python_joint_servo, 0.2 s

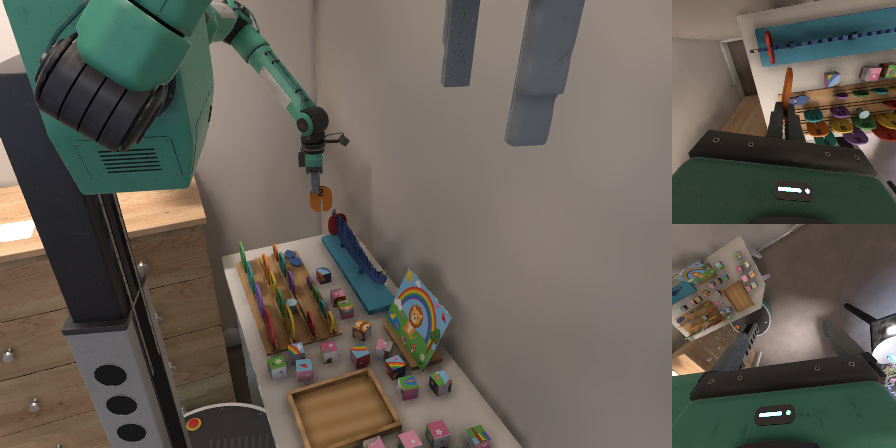R joints 141 -11 104 98 41 84 102, 420 -550 800, 0 0 -100, 0 -100 0, 110. L joints 60 80 -107 115 61 -52 43, 358 448 235, 0 0 -100, -6 -100 0, 5. Torso joints 921. Base. Camera 292 -847 889, 8 85 -52, 99 -11 -2
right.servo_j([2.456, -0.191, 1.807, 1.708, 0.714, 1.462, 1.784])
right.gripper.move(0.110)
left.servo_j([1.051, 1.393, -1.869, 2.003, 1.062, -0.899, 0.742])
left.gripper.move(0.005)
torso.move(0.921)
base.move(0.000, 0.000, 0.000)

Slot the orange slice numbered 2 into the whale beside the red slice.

left.servo_j([1.062, 1.353, -1.827, 1.925, 1.139, -0.920, 0.832])
left.gripper.move(0.000)
base.move(0.000, 0.000, -0.001)
